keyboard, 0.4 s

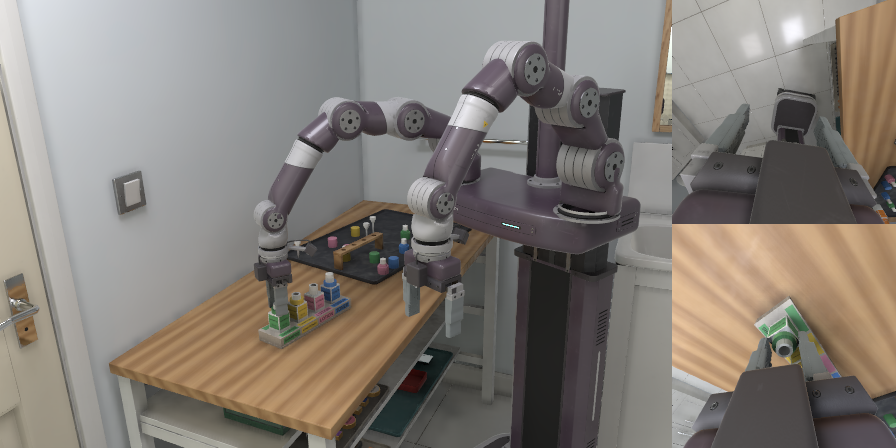R -171 655 1338, -1 100 0, -42 0 91, 41. L 146 530 1005, 0 100 0, -58 0 82, 94. Base. Camera 742, -2 32 95, 100 5 0

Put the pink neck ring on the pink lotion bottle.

R> r4 z2
